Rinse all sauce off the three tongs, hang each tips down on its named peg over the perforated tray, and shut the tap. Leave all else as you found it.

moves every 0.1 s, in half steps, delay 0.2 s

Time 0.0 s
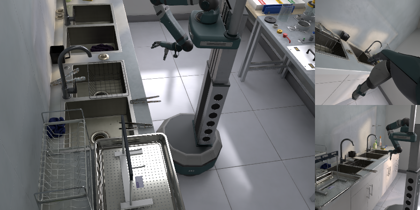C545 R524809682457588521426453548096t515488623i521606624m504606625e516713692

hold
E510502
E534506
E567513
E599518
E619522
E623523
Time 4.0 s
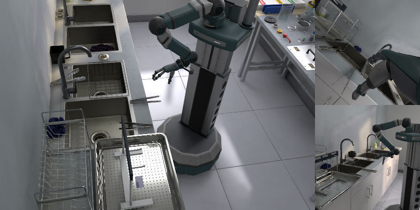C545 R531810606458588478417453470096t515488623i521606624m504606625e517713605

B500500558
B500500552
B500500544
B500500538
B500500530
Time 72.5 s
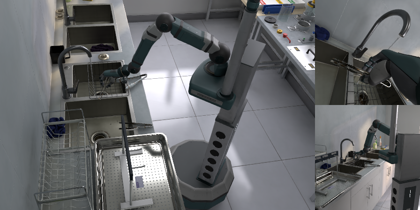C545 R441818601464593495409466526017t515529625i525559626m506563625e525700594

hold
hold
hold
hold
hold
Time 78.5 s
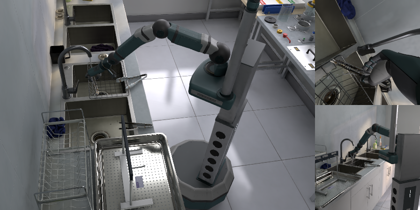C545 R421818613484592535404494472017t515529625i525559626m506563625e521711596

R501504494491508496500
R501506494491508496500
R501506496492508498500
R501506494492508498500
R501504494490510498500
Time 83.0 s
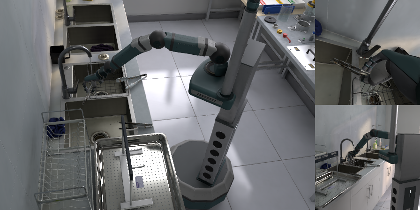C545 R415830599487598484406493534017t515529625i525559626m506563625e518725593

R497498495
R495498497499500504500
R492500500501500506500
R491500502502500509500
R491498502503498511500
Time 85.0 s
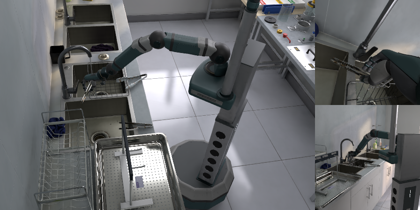C545 R413830602475596490407479530017t515529625i525559626m506563625e518726594

R507490504509492496500
R505490503511492497500
R503490505511492498500
R501490506511492498500
R501490504511492498500
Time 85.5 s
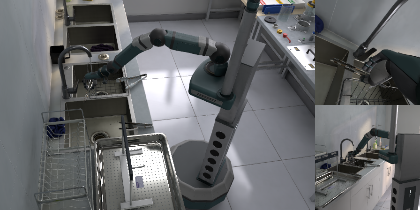C545 R414827604478597497405479521017t515529625i525559626m506563625e518722595

R503490505511492498500
R505490505511492498500
R507492506510492500500
R507492506510492500500
R507492506511492498500
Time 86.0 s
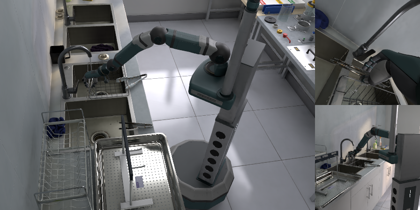C545 R415825606479598505403478511017t515529625i525559626m506563625e519720595

R505492505511492498500
R505490505510492500500
R505492505508492500500
R503492505508492500500
R501492506510492500500
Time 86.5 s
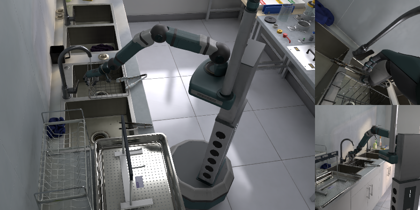C545 R417822607478597513403478502017t515529625i525559626m506563625e519717595

R499492506510492500500
R501492506510492500500
R501492506510494500500
R503492505508494500500
R503494505508494500500
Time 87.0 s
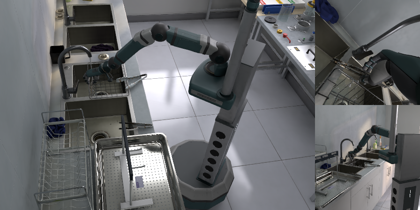C545 R417820609477595520403478492017t515529625i525559626m506563625e520715595

R503494505508494502500
R503496505506496501500
R501498502
hold
hold
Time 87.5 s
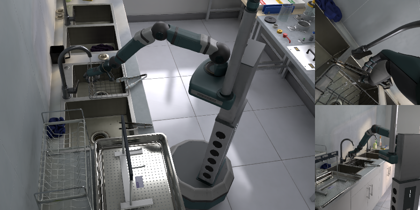C545 R417819611475593525403478486017t515529625i525559626m506563625e520713596

hold
hold
hold
hold
hold
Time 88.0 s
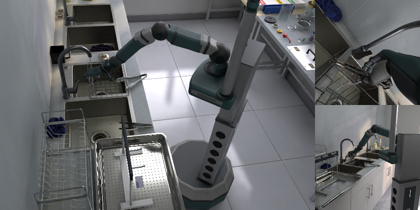C545 R417819610475594525403478486017t515529625i525559626m506563625e520713596

R501498502504496501500
R503496505508494502500
R503494505510494500500
R503494505510494500500
R501494506510494502500
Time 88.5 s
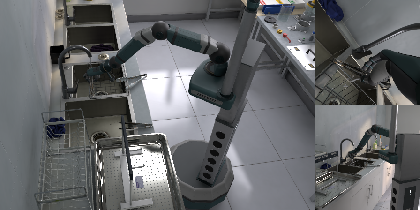C545 R418819611474592528404478483017t515529625i525559626m506563625e520713596

R499494506508494502500
R499494504508494502500
R499494504508494502500
R501496504508494502500
R501496504508496502500
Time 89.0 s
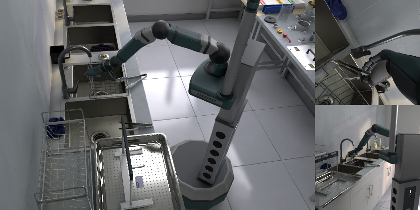C545 R417817613470589534406478475017t515529625i525559626m506563625e521712596

R501498504506496501500
R503498503506498501500
hold
R501498502
hold
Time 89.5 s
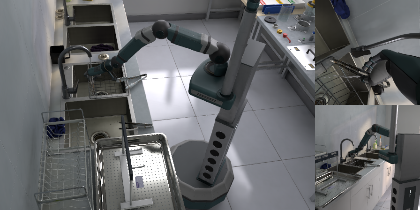C545 R418816614468587538407478471017t515529625i525559626m506563625e521711596

R500500500500500500500
hold
hold
R498498500
hold
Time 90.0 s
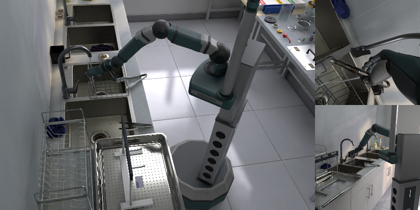C545 R418816614468586538407478471017t515529625i525559626m506563625e521711596

R498500500
hold
R502500500
R504500499
R515496491500498498500
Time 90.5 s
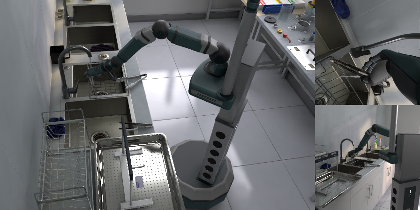C545 R417816614468587538407478470017t515529625i525559626m506563625e521711596

R529494484501496496500
R550488496510494500500
R563484511520490509500
R554482507533482516500
R532482494543476519500
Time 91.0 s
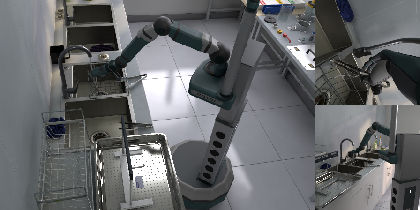C545 R426814613466584542408480466017t515529625i525559626m506563625e523706595

R516482485549474520500
R508484483551476521500
R500488484552478521500
R493492486552480521500
R487496486552484523500
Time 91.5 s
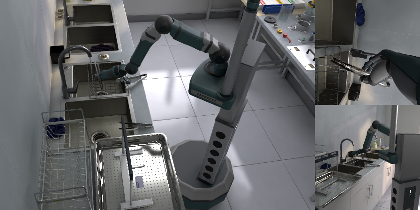C545 R431808611441553561422484439017t515529625i525559626m506563625e524702594

R482496489550486523500
R471492507537494515500
R465490526520500509500
R470490532507504504500
R477490527
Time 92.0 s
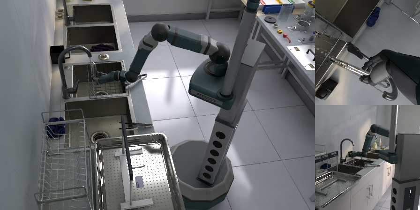C545 R425805610428514568431500427017t515529625i525559626m506563625e520713592

R488494516
R497498505
R500500502500500500500
hold
R500500500
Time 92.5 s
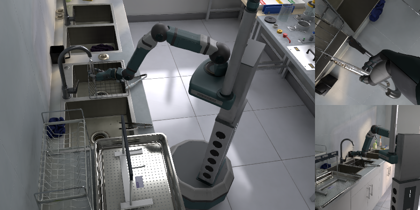C545 R421803615429512570430501429017t515529625i525559626m506563625e520715594

hold
hold
hold
hold
hold
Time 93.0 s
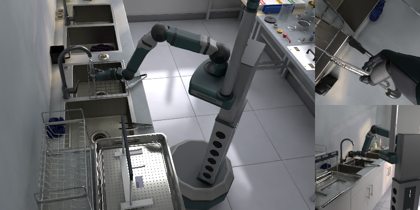C545 R421803615429512570430501429017t515529625i525559626m506563625e520715594

hold
hold
R500500498
R500500498499500498500
R500500498
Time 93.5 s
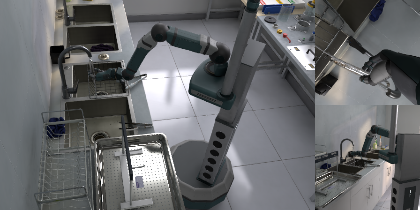C545 R421803615429512570430501429017t515529625i525559626m506563625e520715594

R502498499498500500500
hold
R500500498
hold
R500500500
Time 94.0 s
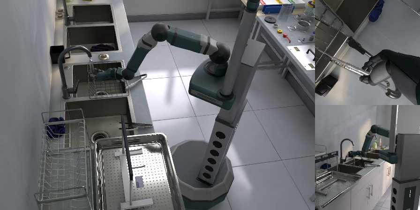C545 R421803615429513570430501429017t515529625i525559626m506563625e520714594

hold
hold
hold
hold
hold
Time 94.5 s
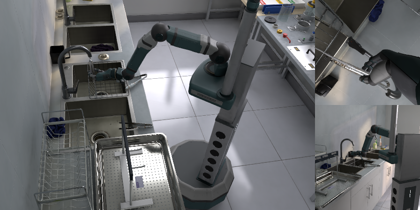C545 R421803614429513569430501429017t515529625i525559626m506563625e520714594

R502498500499500498500
R502498499
hold
R500500498499500498500
R499500498
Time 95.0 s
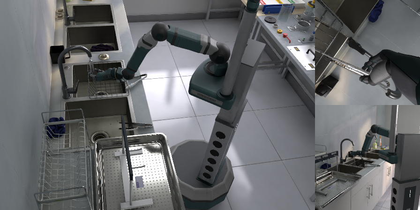C545 R421803614429515569430501429017t515529625i525559626m506563625e520713594

R501500496498500500500
R501500496498500500500
R500498498499500498500
R500498498499500498500
R500498498498500500500
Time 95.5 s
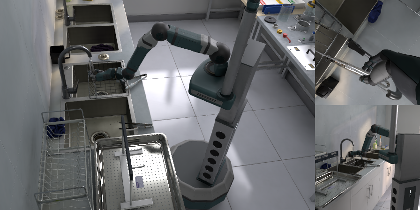C545 R421803613430517569430501428017t515529625i525559626m506563625e520713593

R500500498498500500500
R500500498496500499500
R500500498493500504500
R500502500491502510500
R502502500490502514500
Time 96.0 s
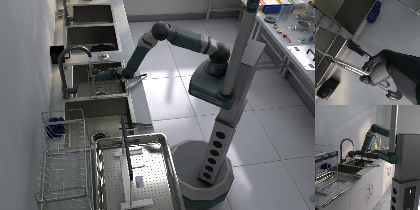C545 R421803613430519569430499429017t515529625i525559626m506563625e520712593

R502500500488502516500
R502498500488502514500
R501498502491502512500
R500498502496500509500
hold
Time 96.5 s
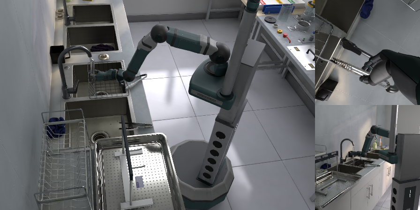C545 R422803613429518568430485430017t515529625i525559626m506563625e519716593

R498500500501500502500
R498500501
R498500501501500502500
R498500501
R498500500502500500500
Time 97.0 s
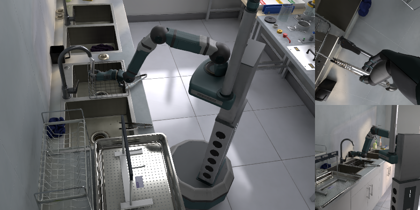C545 R421803613428515568431480431017t515529625i525559626m506563625e519718594

R498500501504500501500
R498500501
R498500501501500502500
R498500501
R498500501502500500500
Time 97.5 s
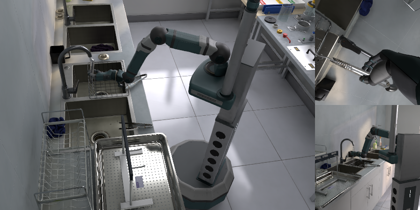C545 R420803613428513568431481430017t515529625i525559626m506563625e519719594

R498498501502500500500
R498498501501500502500
R498500501501500502500
R498500501
hold
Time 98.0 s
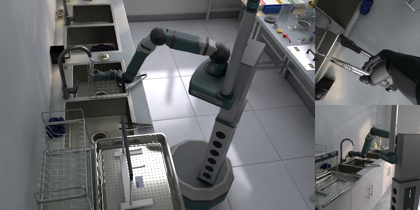C545 R420803614428511568431481430017t515529625i525559626m506563625e518720594

hold
hold
hold
hold
hold
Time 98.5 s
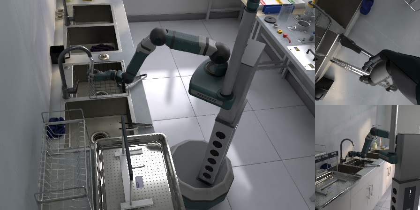C545 R419803614428510568431481430017t515529625i525559626m506563625e518721594

hold
hold
hold
hold
hold
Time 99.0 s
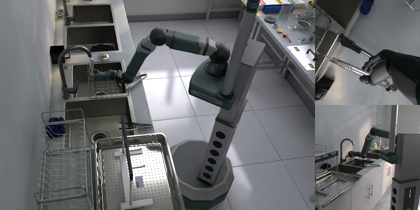C545 R419803614428510568431481430017t515529625i525559626m506563625e518721594

R502500499
R513504491502498499500
R524506479505498495500
R535504467504496491500
R541500461503494488500
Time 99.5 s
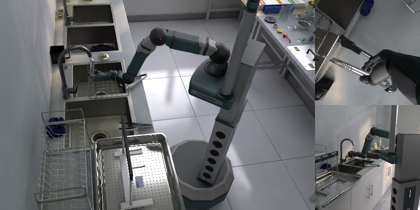C545 R421803612427510568431482429017t515529625i525559626m506563625e518720594

R536490463501494488500
R528484470500496490500
R514490483499498494500
hold
R500500500500500500500
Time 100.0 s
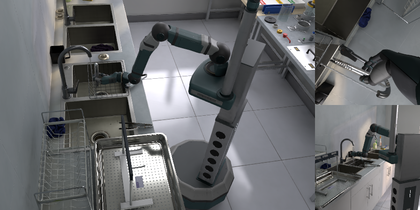C545 R430802603425516565434490426017t515529625i525559626m506563625e520711589

hold
hold
hold
hold
hold
